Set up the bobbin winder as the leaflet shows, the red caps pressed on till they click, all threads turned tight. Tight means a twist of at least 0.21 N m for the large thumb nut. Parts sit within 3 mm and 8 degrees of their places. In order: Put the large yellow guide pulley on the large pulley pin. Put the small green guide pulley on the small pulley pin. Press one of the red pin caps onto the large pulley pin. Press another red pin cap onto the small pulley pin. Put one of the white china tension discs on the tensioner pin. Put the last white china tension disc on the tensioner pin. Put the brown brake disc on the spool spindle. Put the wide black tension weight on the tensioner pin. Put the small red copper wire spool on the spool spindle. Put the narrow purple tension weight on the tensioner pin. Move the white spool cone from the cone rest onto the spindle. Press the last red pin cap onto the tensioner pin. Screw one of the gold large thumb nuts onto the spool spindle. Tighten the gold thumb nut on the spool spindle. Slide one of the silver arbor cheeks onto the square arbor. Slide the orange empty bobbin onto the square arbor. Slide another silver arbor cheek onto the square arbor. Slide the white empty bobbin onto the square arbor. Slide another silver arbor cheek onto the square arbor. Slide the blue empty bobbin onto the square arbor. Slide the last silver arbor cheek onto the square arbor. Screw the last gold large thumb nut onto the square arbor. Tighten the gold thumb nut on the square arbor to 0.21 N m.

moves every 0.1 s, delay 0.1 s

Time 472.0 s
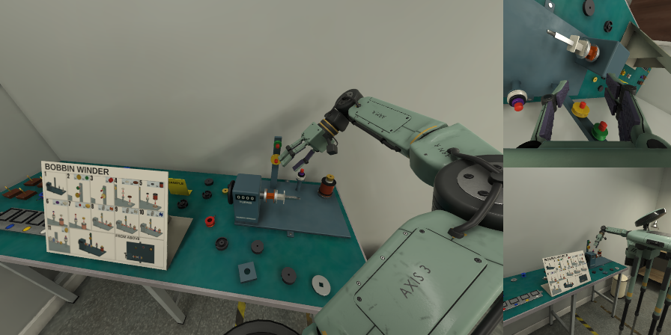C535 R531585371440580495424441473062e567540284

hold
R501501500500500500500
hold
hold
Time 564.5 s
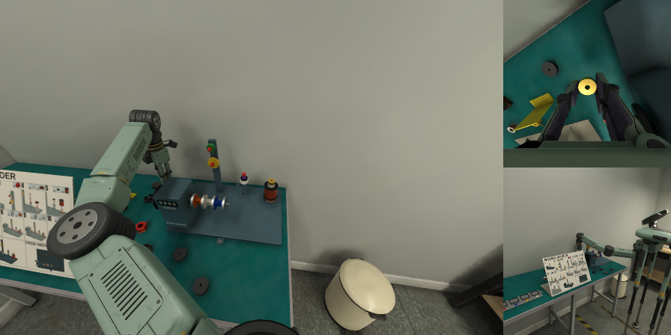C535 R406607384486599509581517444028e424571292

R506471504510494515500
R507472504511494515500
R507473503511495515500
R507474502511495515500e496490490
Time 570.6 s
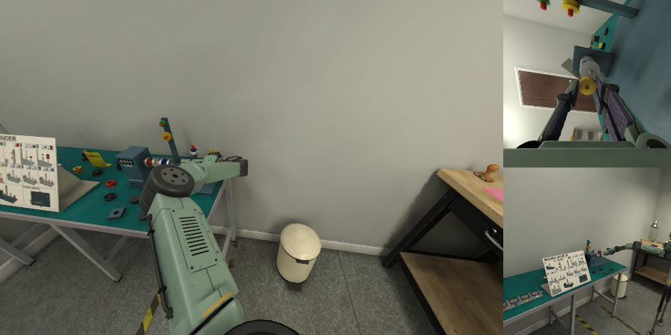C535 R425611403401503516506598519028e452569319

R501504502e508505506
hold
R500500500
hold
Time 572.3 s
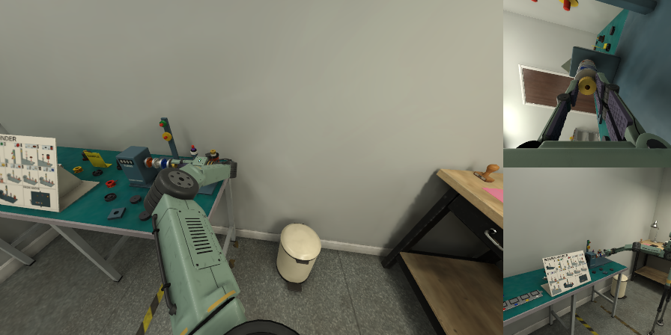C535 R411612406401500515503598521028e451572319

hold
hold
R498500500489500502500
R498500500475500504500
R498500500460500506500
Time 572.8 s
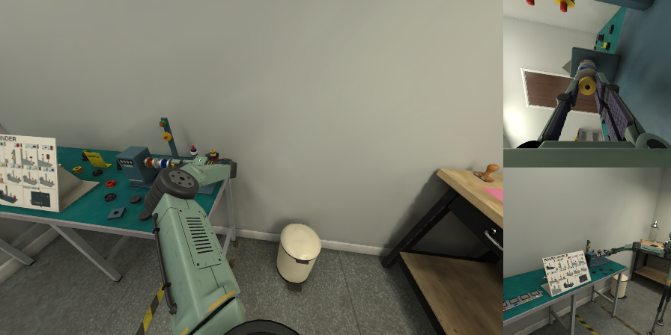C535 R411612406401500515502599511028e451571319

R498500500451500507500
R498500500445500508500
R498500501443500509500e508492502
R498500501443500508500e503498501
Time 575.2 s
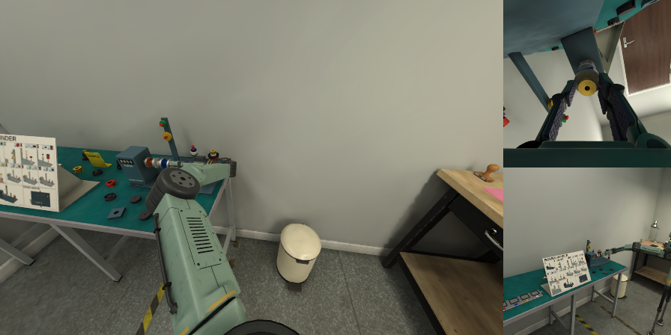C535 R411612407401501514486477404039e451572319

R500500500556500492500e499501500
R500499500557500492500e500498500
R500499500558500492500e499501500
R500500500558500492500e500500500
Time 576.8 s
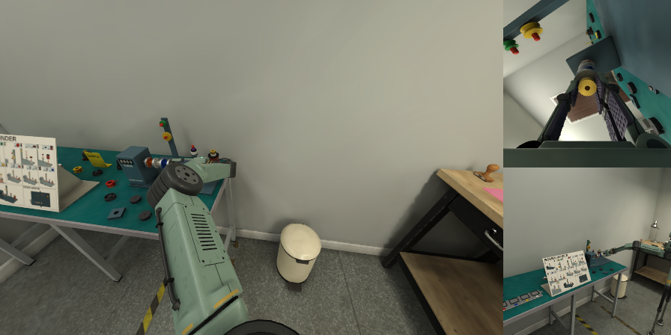C535 R411612407401501515491578438028e455567320

R500501500444500508500e503498501
R500501500444500508500e503498501
R500501500443500508500e500501500
R500501500442500508500e499502500
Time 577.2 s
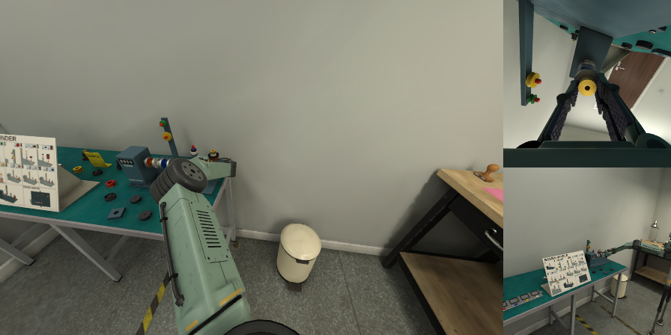C535 R411612407401501514486509401028e456566321

R500501500442500508500e500501500
R500501500444500508500e500501500
R500501499443500508500e501499500
R500501499444500508500e501499500
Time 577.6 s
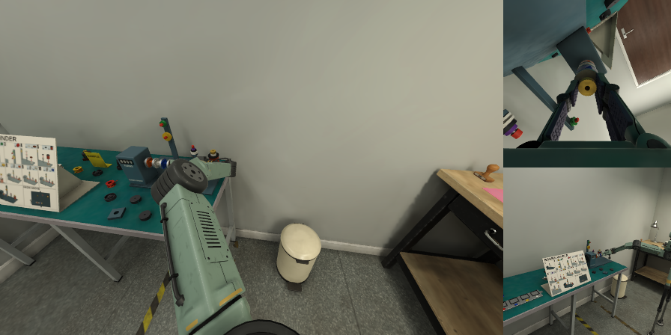C535 R411612407401501514489433427028e456567321

R500501499445500508500e501499500
R500501499453500507500e498502499
R500501499466500505500
R500501499481500502500e497502499
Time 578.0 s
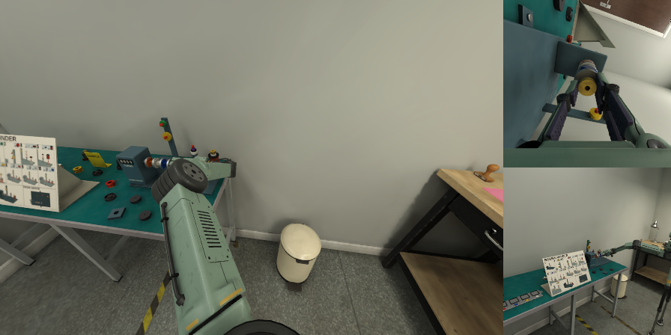C535 R411612407401500514498401483028e456567321

hold
hold
hold
R500501499511500498511
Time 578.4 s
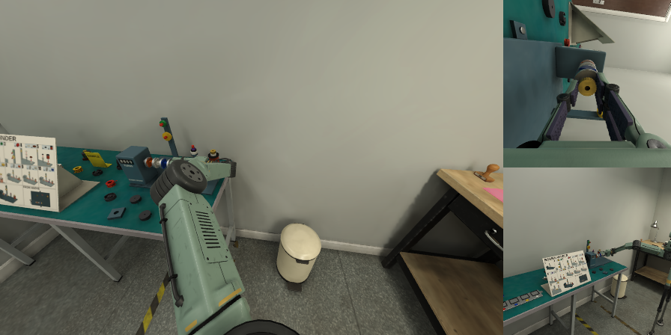C535 R411612407401500514498401490028e455567321

R500501500523500496500
R501500500536499494500
R501499501546499493500
R500499500550500493500
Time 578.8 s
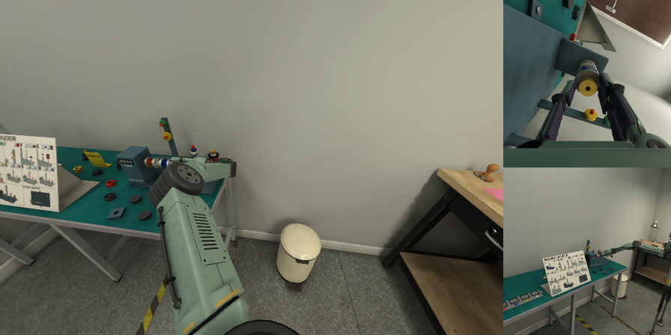C535 R411612407401501514492416447039e453570320

R499500500551500493500
R500500500552500493500
R500500500551500493500e495506498
R500500500552500493500
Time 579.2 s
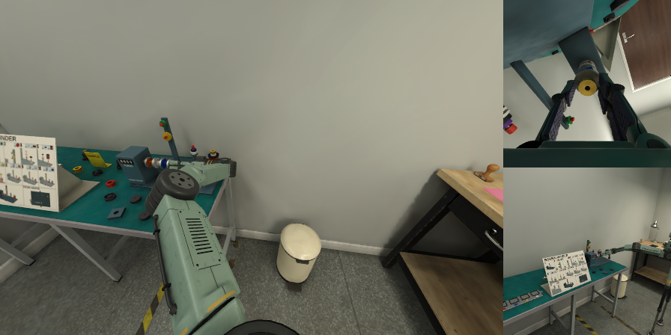C535 R411612406401501514486474404039e450573319

R500499500552500493500e498502499
R500500500551500493500e500500500
R500499500551500493500e499500499
R500500500551500492500e501498501
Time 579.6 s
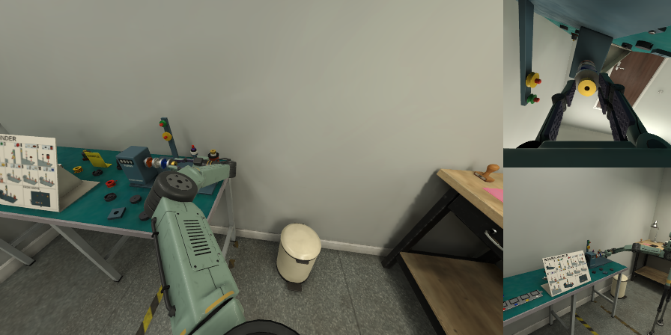C535 R411612406401500515487538409039e450574318

R499500500551500492500
R500499500551500493500e500499500
R500500499549500493500e500498500
R500500500542500494500e502497501
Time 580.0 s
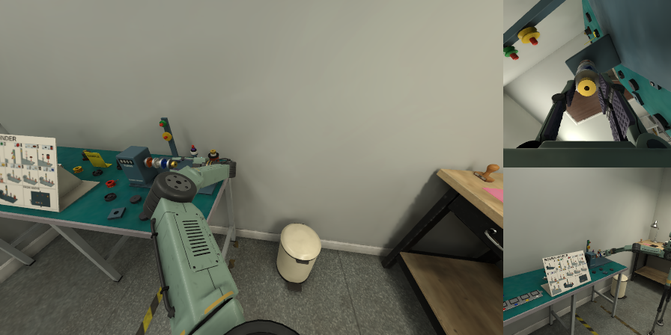C535 R411612406401500515495593465039e450573318

R500500500529500496487
R500500500505500499500
R500500500483500502500
R500500500463500506500
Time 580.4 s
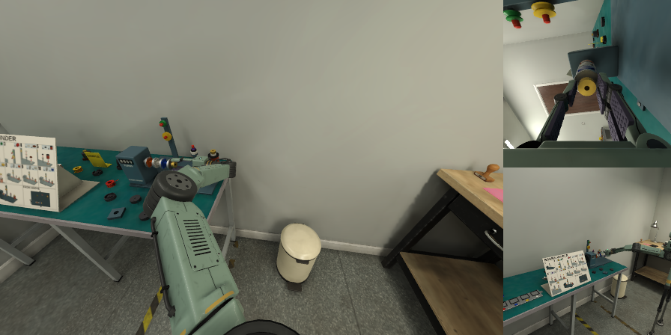C535 R411612406401501515498598483030e450573318

R501501501449500508500
R501501501443500508500
R501501500443500507497
R501501500443500508500e509491503
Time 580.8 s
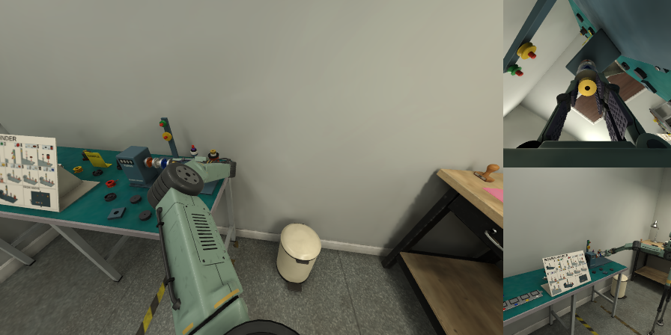C535 R411612407401500515489564424028e453569320

R501501500442500508500e504498502
R501501500443500508500e500501500
R500501500442500508500e500500500
R500501499444500508500e499501500
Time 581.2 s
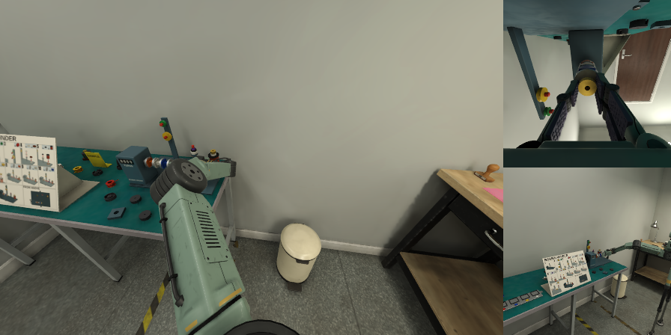C535 R411612407401501514486476404028e456567321

R501501499443500508500
R501501499443500508500e500501500
R501501499443500508500e499502500
R501501499443500508500e498503500
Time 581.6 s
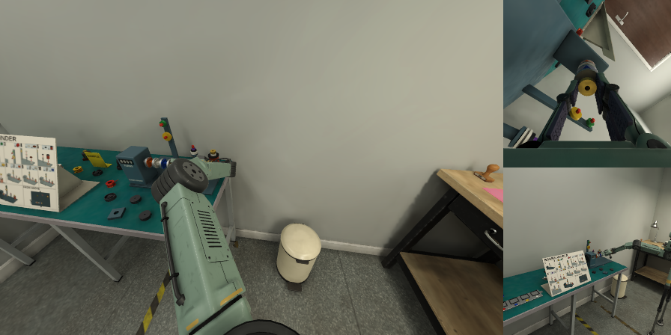C535 R411612407401500514491419443028e456566321

R501501499445500508500
R501501499453500507500
R501501499468500504511
R501501499493499501500
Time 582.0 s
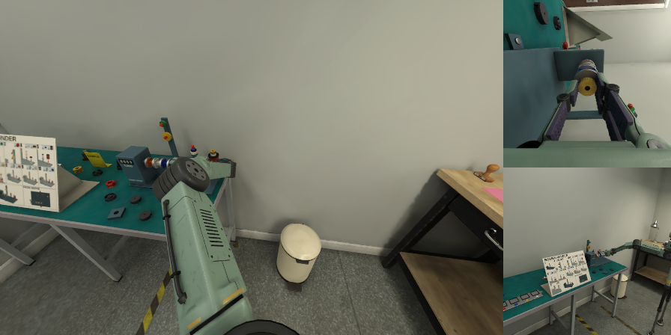C535 R410612407401500514502401510028e457566321

R501500500517499498500
R500500500537500495500e491508497
R499500500551500492500
R499500500555500492500
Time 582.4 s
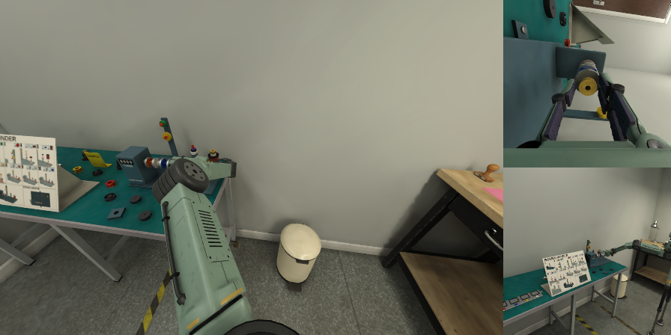C535 R411612406401501514495405470039e455568321

R500499501556500492500
R500500501557500492500e488514495
R500499500557500492500
R499500500557500492500e492510497
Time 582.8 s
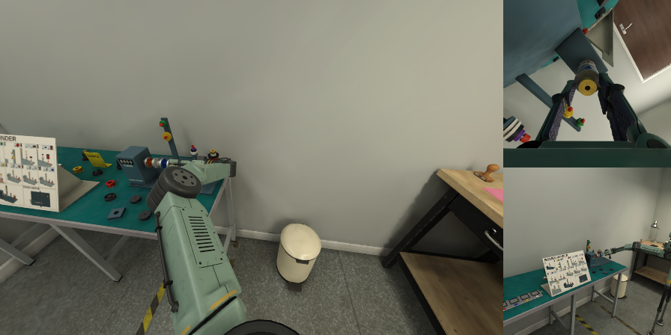C535 R411612407401501514487457411039e451573319

R500499500557500492500e496503498
R500500500556500492500e499499499
R500500500557500492500e500499500
R500499500556500492500e500498500
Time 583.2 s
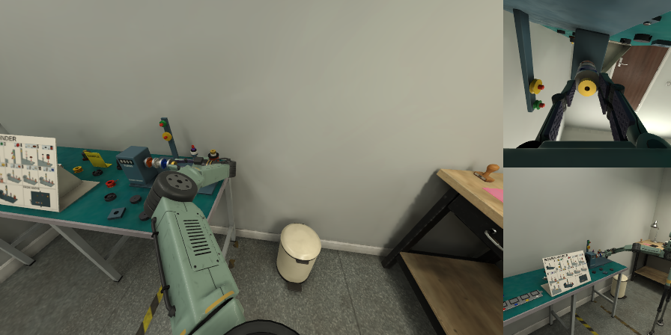C535 R411612407401501515487536408039e450573318

R500499500556500492500e500500501
R500500499557500492500e499499499
R500501499555500492500e499501500
R500500500546500493500e501497500
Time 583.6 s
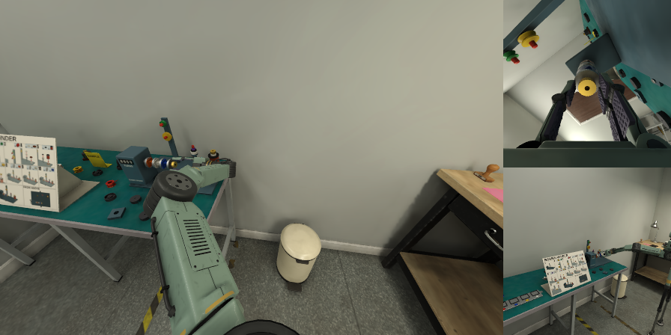C535 R411612406401500515495592462039e450573318

R500500500532500495487
R500499500507500499500
R500501500483500503500
R500500500462500506500
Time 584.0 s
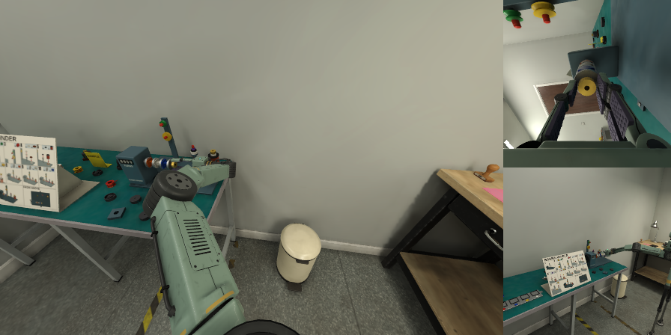C535 R411612406401500515497597477028e450572318

R501501500450500507500
R501501500444500508500
R501501500442500508497
R501501500443500508500e507494503
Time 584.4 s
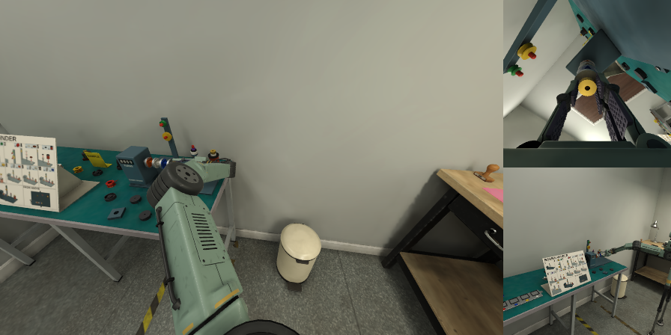C535 R411612407401501515488555417028e455567320

R501501500443500508500e504498502
R501501500443500508500e501501501
R500501500443500508500e501501501
R500501499444500508500e499502500
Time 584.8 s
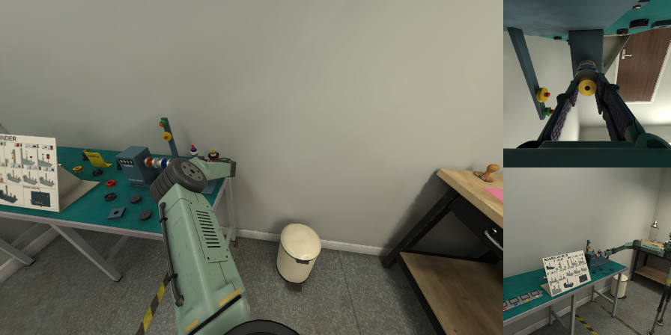C535 R410612407401501515486476404028e456567321

R500501499444500508500e499502500
R501501499444500508500e501500501
R501501499444500508500e501500501
R501501499442500508500e502499501
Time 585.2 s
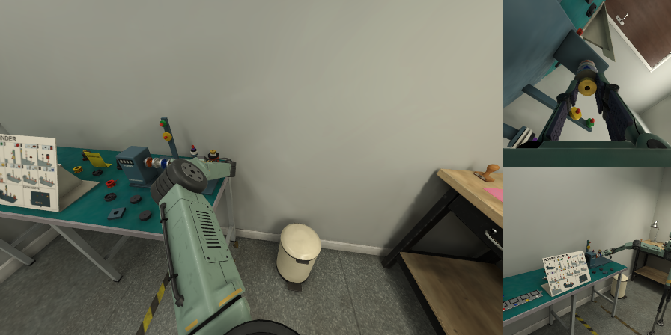C535 R410612407401500514491419442028e456567321

R500501499445500508500
R500501499453500507500
R501501499466500505500e503497501
R501501499482500503500
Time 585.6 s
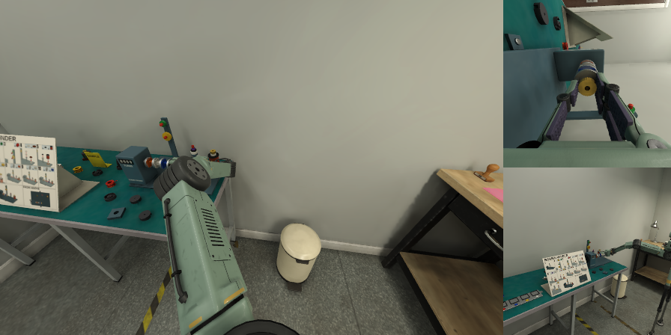C535 R410612407401500514502401514028e458565321

R501501499493500501500
hold
hold
R500500500500500500500
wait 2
